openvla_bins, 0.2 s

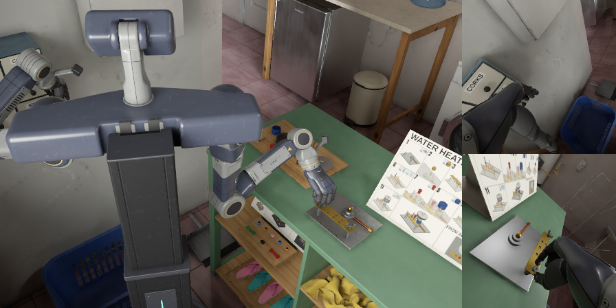R 303 158 1438, -1 77 64, 66 48 -57, 5, tips 7 32 124, 16 60 125, 7 44 72, -10 41 64, -21 39 58. L -534 -151 1369, -2 77 63, 18 63 -76, 96, tips 15 12 123, 21 -106 124, 4 -106 125, -13 -107 122, -28 -102 104. Base. Camera 1102, 2 -77 -64

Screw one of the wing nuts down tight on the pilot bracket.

127 129 127 128 85 97 14 128 126 128 128 129 128 128 128 129 128 128 128 128 128 129 128 128 128 128 128 128 255 128 128 128 128 128 128 128 128 128 128 128 128 128 128 128 128 128 128
